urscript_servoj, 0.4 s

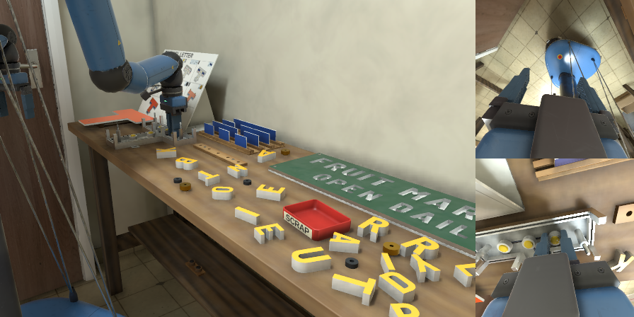R joints -7 10 85 0 -95 37, 496 -162 21, 1 0 -100, -50 -87 0, 24. L joints 6 -33 139 0 -106 0, 227 231 107, 0 0 -100, 10 -100 0, 94. Torso joints 743. Base. Camera -595 -892 360, 86 40 -32, 42 -91 -1
servoj([-0.1296, 0.1788, 1.4804, -0.0035, -1.6542, 0.6506]) # right
rq_move(191) # right
servoj([0.0991, -0.5711, 2.4229, -0.0013, -1.8544, -0.0036]) # left
rq_move(0) # left
set_torso([0.743])
set_base([0.000, 0.000, 0.0000])

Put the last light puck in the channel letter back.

servoj([-0.1273, 0.1823, 1.4321, -0.0010, -1.6150, 0.6484]) # right
rq_move(255) # right
servoj([0.0926, -0.5597, 2.4202, -0.0022, -1.8665, 0.0025]) # left
set_torso([0.742])
